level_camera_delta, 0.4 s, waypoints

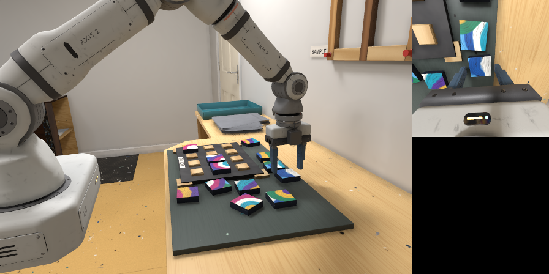R 210 308 709, 0 100 0, 98 0 19, 66. Base. Camera 1156, -2 28 96, 100 6 0

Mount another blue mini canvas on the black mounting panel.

R500519501500500500500 B500500500
